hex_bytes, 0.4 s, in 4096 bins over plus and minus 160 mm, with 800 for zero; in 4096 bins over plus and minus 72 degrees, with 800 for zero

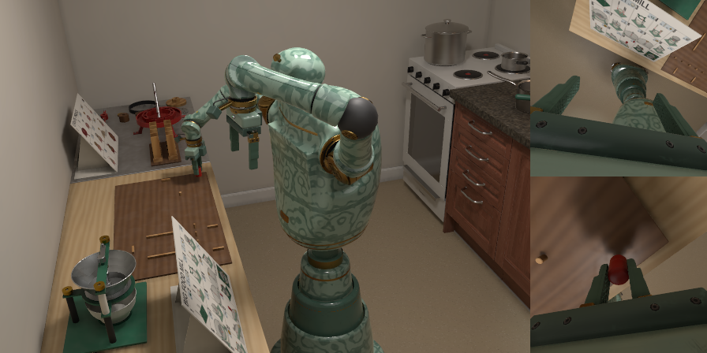R -357 1107 2176, 0 100 0, 30 0 95, 26. L -93 623 1295, -6 100 -3, -41 0 91, 110. Base. Camera 1168, -3 47 88, 100 6 0

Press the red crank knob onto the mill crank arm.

8A75D83497FD80C7CFD9D800800800800800800000800800800
